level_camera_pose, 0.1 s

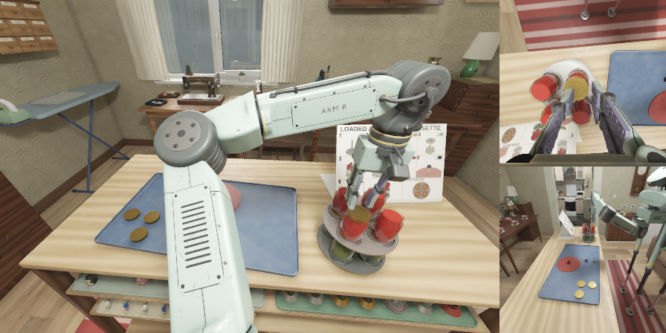R 255 319 332, 0 100 0, -99 0 17, 30. Base. Camera 559, 0 57 82, 100 0 0
R564580333500600500401500517030 B500500500

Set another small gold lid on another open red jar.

R552576334500600500401500517063
